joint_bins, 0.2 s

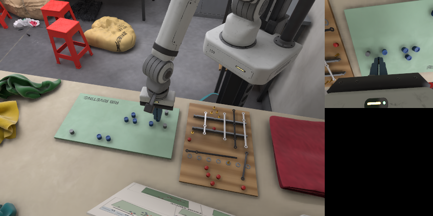R joints -6 42 107 0 31 -32, 576 58 45, 0 0 -100, 62 -78 0, 3. Torso joints 525. Base. Camera 869 408 650, -42 -47 -77, -76 65 2

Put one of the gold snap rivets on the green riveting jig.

128 130 127 128 128 126 0 128 128 128 128
